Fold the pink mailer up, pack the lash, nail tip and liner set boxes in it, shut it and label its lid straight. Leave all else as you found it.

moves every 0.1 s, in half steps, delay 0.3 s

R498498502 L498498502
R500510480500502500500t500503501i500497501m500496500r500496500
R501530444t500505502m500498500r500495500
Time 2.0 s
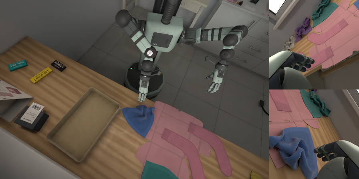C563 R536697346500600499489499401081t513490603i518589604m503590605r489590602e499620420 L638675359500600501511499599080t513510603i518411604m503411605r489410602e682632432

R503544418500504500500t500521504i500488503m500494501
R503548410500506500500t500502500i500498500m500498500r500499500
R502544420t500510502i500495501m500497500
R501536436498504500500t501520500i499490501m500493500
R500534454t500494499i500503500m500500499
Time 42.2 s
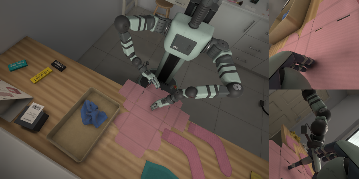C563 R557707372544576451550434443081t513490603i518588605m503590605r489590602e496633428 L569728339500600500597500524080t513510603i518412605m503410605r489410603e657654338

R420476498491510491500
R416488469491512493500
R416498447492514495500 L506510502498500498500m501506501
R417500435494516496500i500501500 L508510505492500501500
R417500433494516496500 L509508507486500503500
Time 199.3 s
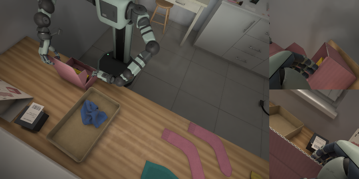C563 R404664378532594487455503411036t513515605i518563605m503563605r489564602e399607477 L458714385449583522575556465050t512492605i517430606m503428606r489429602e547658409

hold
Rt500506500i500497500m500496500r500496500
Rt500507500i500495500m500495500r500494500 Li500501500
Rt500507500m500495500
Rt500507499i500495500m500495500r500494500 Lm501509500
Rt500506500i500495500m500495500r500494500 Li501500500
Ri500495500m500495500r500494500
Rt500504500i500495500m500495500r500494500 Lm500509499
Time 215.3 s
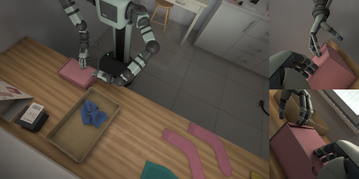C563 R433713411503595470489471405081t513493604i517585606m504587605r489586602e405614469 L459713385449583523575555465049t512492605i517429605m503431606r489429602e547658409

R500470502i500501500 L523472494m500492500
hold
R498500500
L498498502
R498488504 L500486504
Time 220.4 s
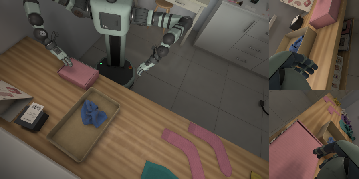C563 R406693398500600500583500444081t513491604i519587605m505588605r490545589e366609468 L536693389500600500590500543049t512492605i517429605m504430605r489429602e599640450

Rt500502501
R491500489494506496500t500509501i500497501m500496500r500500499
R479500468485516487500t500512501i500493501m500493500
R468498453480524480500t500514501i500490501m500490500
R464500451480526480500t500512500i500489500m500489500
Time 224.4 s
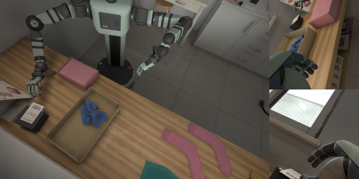C563 R373706338519551416481418446025t513522604i520559605m505559605r492534555e364661439 L536693388500600500590500543049t512492605i517429605m504430605r489429602e599640450

R502506474
R502502472
R502502472
R502500474
R500498476
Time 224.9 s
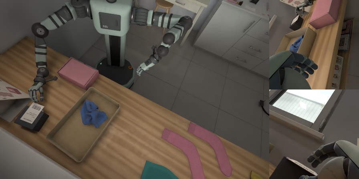C563 R373711332519551416480418446026t512520605i520559605m505559605r492534556e369667434 L536693389500600500590500543049t512492605i517429605m504430605r489429602e599640450

R501500486
R500500498
hold
Rt500504499i500499500m500499500
Rt500507499i500496500m500495500
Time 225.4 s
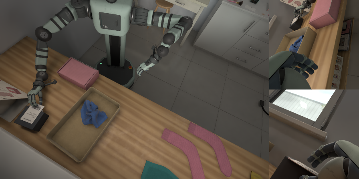C563 R374712327519551416480418446026t512520605i520559605m505559605r492534556e373669431 L536693389500600500590500543049t512492605i517429605m504430605r489429602e599640450

hold
Rt500504500i500496500m500495500
Rt500503500i500496500m500495500
Rt500503500i500496500m500495500
Rt500503500i500495500m500495500
Rt500504500i500495500m500495500
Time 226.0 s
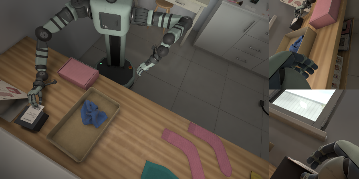C563 R373712327519551416480418446015t513526604i520555605m505553605r492534556e373669431 L536693389500600500590500543049t512492605i517429605m504430605r489429602e599640450

Ri500495500m500495500
Rt500504500i500495500m500500499
Rt500505500i500495500m500501499
Ri500495500
Rt500506500i500496500
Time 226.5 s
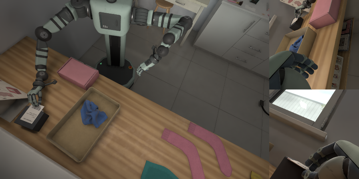C563 R373711327519551416480418446006t513530605i520548605m506548606r492534556e373669431 L536693389500600500590500543049t512492605i517429605m504430605r489429602e599640450

Rt500503499i500499499m500498499
Rt501507497i499497498m499496499r500500498
Rt501511495i499496497m499495498
Rt501512495i499495498m499495498r500500497
Rm500495498
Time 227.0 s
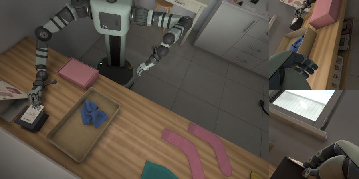C563 R373712327519551416480418446002t513532605i520544606m506549605r492534556e373669432 L536693389500600500590500543049t512492605i517429605m504430605r489429602e599640450

Rt501509496r500500498
Rt501509497i498495498r500500498
Rr500500498
Rr500500498
Rr500500498
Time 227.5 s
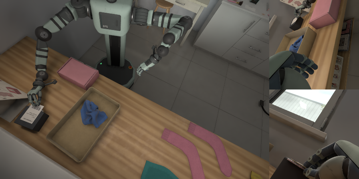C563 R373711327519550416480418446000t513534604i520543605m505549605r492534552e373669431 L536693389500600500590500543049t512492605i517429605m504430605r489429602e599640450

R500500502
R500490502t501507498i499497499m499496499r500501498
R500478504t501506498i500497499
R502470506t501504499i500498499m500498500
R501464508t501502499i500497499m501500500r500501500
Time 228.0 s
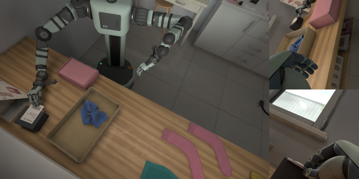C563 R374711327519551416480418446000t512534604i519543605m505549605r492534549e372668432 L536693389500600500590500543049t512492605i517429605m504430605r489429602e599640450

R503458510
R503452510t501501499r500500501
R501442512i499498499e476458526
R499430518m499500500r500499502
R496414524
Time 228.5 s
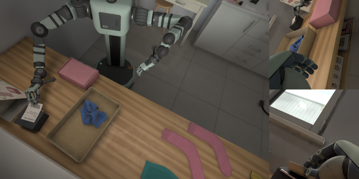C563 R374703328519551416480418446000t513535604i520543605m506548605r492536548e368659434 L536693389500600500590500543049t512492605i517429605m504430605r489429602e599640450

R494408528
R496438520
R499476510
hold
R500500500
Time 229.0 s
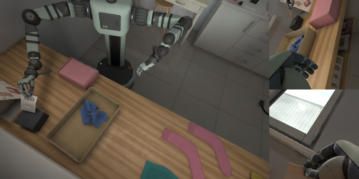C563 R373682333519550416480418446000t513534603i519543605m505548605r492535550e360646445 L536693389500600500590500543049t512492605i517429605m504430605r489429602e599640450

R508498503
R544498506498494500500
R584498509498490500500t500501500i500499500
R606498509500486500500r500500501
R610498509500486500500t500500501
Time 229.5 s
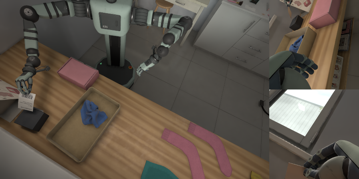C563 R375682334520551416481418446000t513534603i519543605m505548605r492535550e360646445 L536693389500600500590500543049t512492605i517429605m504430605r489429602e599640450

R605498511500486500500e518500473
R605500511500486500500i500500499r500500501e520504472
R605500511500486500500
R606500509500486500500r500500501
R606498509500486500500
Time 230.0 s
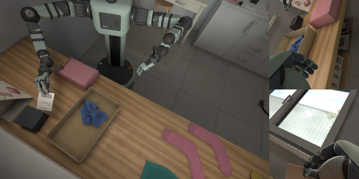C563 R403682336530551419487418444000t512534605i520543605m505548605r492535551e365645438 L536693388500600500590500543049t512492605i517429605m504430605r489429602e599640450

R605498511500484500500i500500501
R605498511500484500500r500500501
R605500511500486500500
R605500511500486500500e547508460
R605498511500486500500e549508462
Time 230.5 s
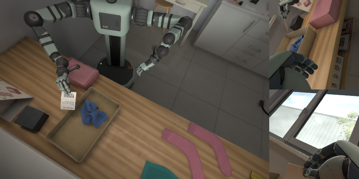C563 R432682338540551424495418443000t512534605i520544605m505548605r492535552e374644428 L536693388500600500590500543049t512492605i517429605m504430605r489429602e599640450

R604498508500486500500e555506462
R606498509500486500500e559510465
R603500510500486500500
R598500510498488500500
R560498507498492498500
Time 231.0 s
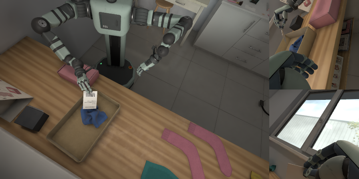C563 R461682340550551430503418443000t512534605i520544605m505548605r492535553e388645418 L536693389500600500590500543049t512492605i517429605m504430605r489429602e599640450

R520498506
hold
R496498504500500500500
R498498502
hold
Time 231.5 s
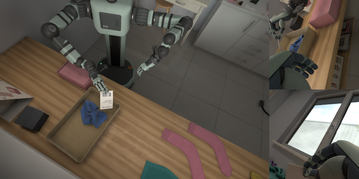C563 R478682341555550433507418443000t512534605i520544605m505548605r492535553e396647414 L536693389500600500590500543049t512492605i517429605m504430605r489429602e599640450

hold
hold
R496498502
R496496504
R496498504
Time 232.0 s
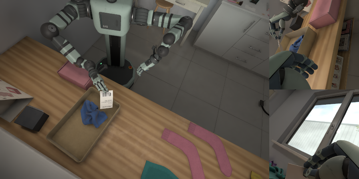C563 R478682341555550434507418443000t512534605i520544605m505548605r492535553e396646414 L536693389500600500590500543049t512492605i517429605m504430605r489429602e599640450

hold
hold
R498498502
B499501497
B494503488
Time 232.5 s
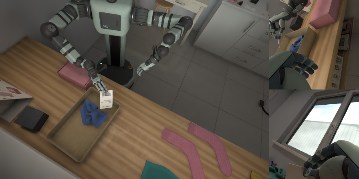C563 R477682341555550433507418443000t512534605i520544605m505548605r492535553e396646414 L536693389500600500590500543049t512492605i517429605m504430605r489429602e599640450

B488506474
B482509460
B478512448
B473514439
B470516432
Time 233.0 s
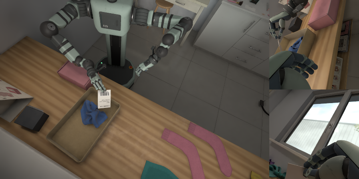C563 R471682344551551431504418443000t512534605i520544605m505548605r492535553e393646424 L532693389500600500592500538049t512492605i517429605m504430605r489429602e599640446

B468517427
B468518424
B468518425
B469518428
B471516434
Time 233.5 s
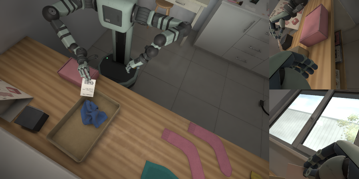C563 R445682365533550420490418444000t512534605i520544605m505548605r492535553e389646463 L515693393500600500599500515049t512492605i517429605m504430605r489429602e593640432

B475514442
B479511453
B484508464
B491504478
hold
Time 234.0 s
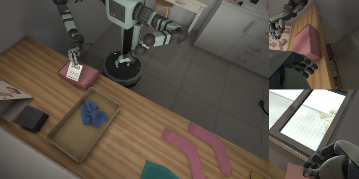C563 R425682391513550415476418448000t512534605i520544605m505548605r492535553e393646497 L500693401500600500600500490049t512492605i517429605m504430605r489429602e585639420

hold
hold
hold
hold
hold
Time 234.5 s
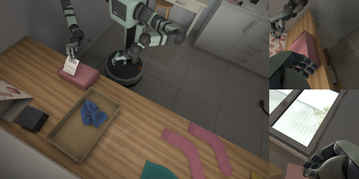C563 R421682397508551414473418449000t512534605i520544605m505548605r492535553e395646503 L496693403500600500599500485049t512492605i517429605m504430605r489429602e583639418

hold
R500502502 L494500498i500501500
R504514502500498500500 L472502474500498504500t500496500i500504500m500503500r500504500
R508526503500496500500 L446506447499494508500t500493500i500508500m500507500r500507500
R504522502 L433510434501492508500t500490500i500510500m500510500r500510500
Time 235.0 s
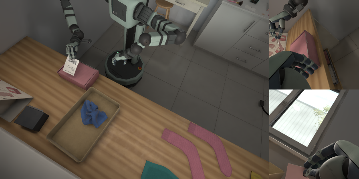C563 R421682397508550414474418449000t512534605i520544605m505548605r492535553e395646503 L496693403500600500599500485049t512492605i517429605m504430605r489429602e583639418

L431510434501492510500t500489500i500511500m500512500r500511500
L431508434499492510500t500489500i500510500m500511500r500511500
L433506436499492510500t500499500i500501500m500499500r500506500
L431506436499492510500t500499500i500501500m500499500r500504500
L437508439499494510500t500499500i500502500m500502500
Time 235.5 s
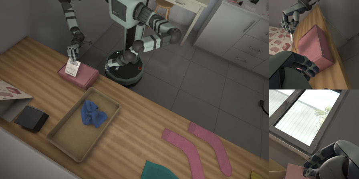C563 R422686397510551414474418449000t512534605i520544605m505548605r492535553e395649502 L481695388493600501599507490028t512481605i517441605m504441605r489440602e568634411

L459504463499496508500t500499500i500501500m500501500
L487500489t500498499i500501500
Lt500498500i500501500m500501500
Lm500501500
Lt500498500m500501500
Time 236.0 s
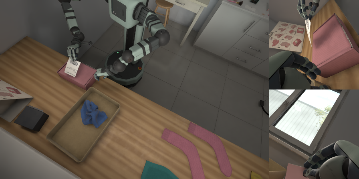C563 R422686397510551414474418449000t512534605i520544605m505548605r492535553e395649502 L466697374486599501599514495021t512478605i517444605m504443605r489446602e554634407

Lt500498500
R498500502 Li500501500m500502500
R500500502 Lt500498500m499500500
R500500502 Lt500499500m500501500
Lm500502500
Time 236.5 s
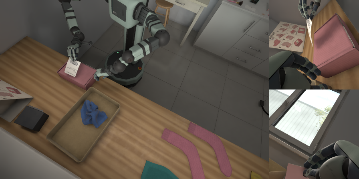C563 R422686397509551414474418449000t512534605i520544605m505548605r492535553e395649502 L466697374486599501599514496018t513476604i517446605m504444605r489446602e555634407

Lt500501500m500502500
hold
R504502504500498500500
R508512505500494500500
R509520507500492500500
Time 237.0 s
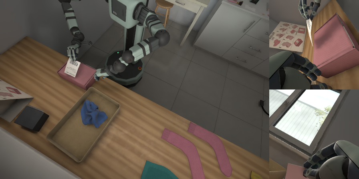C563 R422686397509551414474418449000t512534605i520544605m505548605r492535553e395649502 L466697374486599501599514496016t513475604i517446605m503446605r489446602e555634407

R507520507
R505518506500498500500
R504516506
R502512506
hold
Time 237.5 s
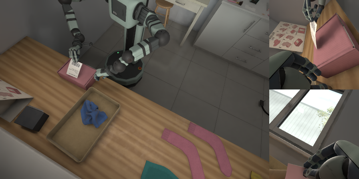C563 R424691398513551415477418447000t512534605i520544605m505548605r492535553e396652501 L466697374486599501599514496016t513475605i517446605m503446605r489446602e555634407

hold
hold
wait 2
R502496504
hold
hold
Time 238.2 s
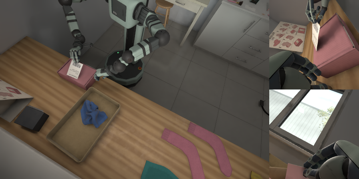C563 R424693398513551415477418447000t512534605i520544605m505548605r492535553e396653501 L466697374486599501599514496016t513475605i517446605m503446605r489446602e555634407

hold
R502506506500502500500
R503514512500504500500
R505518514500506500500
R503518514498506500500
R503520516498506500500
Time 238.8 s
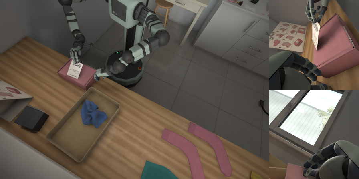C563 R424693399512551415476418448000t512534605i520544605m505548605r492535553e396654501 L466697374486599501599514496016t513475605i517446605m503446605r489446602e555634407

R503520516500506500500
R503512512
R502502506500502500500
hold
hold
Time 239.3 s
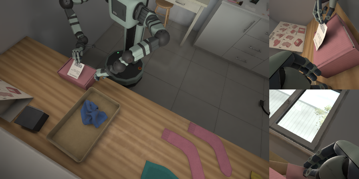C563 R425699402508551414473418449000t512534605i520544605m505548605r492535553e397659500 L466697374486599501599514496016t513475605i517446605m503446605r489446602e555634407

R504504504500502500500 L467502505500506496500
R505508506500504500500 L437506507498510494500
R504512506500506500500 L423508510498512494500e412504491
R504512506498506500500 L425508510498512494500e412510495
R507510507498506500500 L427508510498512494500
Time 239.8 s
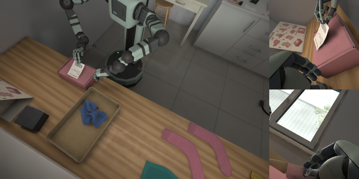C563 R426699403506551414473418449000t512534605i520544605m505548605r492535553e398660499 L462698374487599501599513493016t513475605i517446605m503446605r489446602e547634406

R507508507500504500500 L433506509498512494500
L457502507
hold
hold
hold
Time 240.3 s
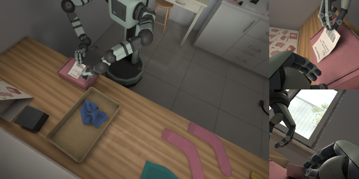C563 R427703404503551414470418451000t512534605i520544605m505548605r492535553e399663498 L443700376494600502598507482016t513475605i517446605m503446605r489446602e527635406

hold
hold
R502500502500502500500 L475504512500502500500
R504502502500504500500 L452506522500504498500
R502502502 L435508531498506498500
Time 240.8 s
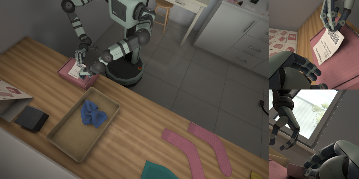C563 R427702404503551414470418451000t512534605i520544605m505548605r492535553e399663498 L443700376493600501598507482016t513475605i517446605m503446605r489446602e527635406

R498500502498502500500 L431506535498506498500
L435506535498506496500
L445506530498506496500
L460512521
L475520516500502500500
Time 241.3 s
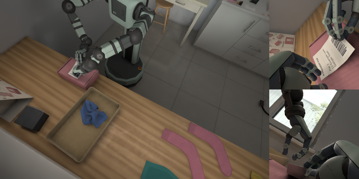C563 R427703403501550414469418452000t512534605i520544605m505548605r492535553e400664497 L428702382495600501597505478016t513475605i517446605m503446605r489446602e511637410

L487524509
L494526505
L498528506
L498526506
L500516506
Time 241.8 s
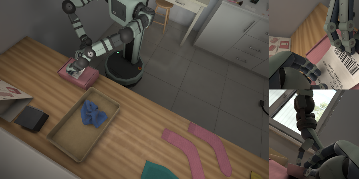C563 R427703403501550414469418452000t512534605i520544605m505548605r492535553e400664497 L420707386497600501597503475016t513475605i517446605m503446605r489446602e503642413

Rt501501499 L502516504t500499500
hold
Li501500500
Rt501502500i500499500 Lt500498500
L502514504
